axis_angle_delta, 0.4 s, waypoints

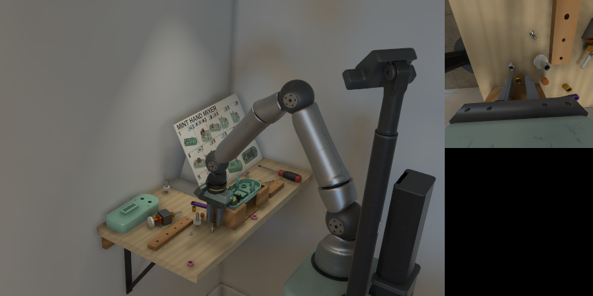R 481 18 27, 0 1 -100, 100 -1 0, 26. Base. Camera -376 1331 1080, 48 -75 -44, -83 -55 4

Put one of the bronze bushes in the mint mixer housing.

position: 0.0 0.0 -0.5
base: 0.0 0.0 0.0
